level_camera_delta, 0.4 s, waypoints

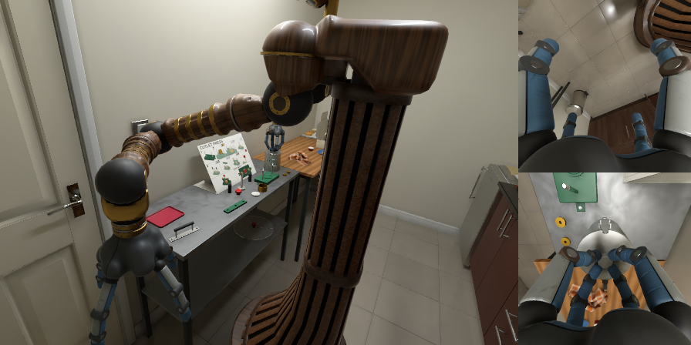R 143 569 1774, 0 100 0, -21 0 98, 25, tips 0 -21 179, 23 0 179, 0 23 179, -21 0 179. L -227 490 409, 0 100 0, 32 0 95, 195, tips 0 110 179, 110 0 179, 0 -110 179, -110 0 179. Base. Camera 731, 3 40 92, 100 -6 0

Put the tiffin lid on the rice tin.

R499499500500499500514t500492499i507500500m500507500r492500499 L500500500500500500500 B500500500
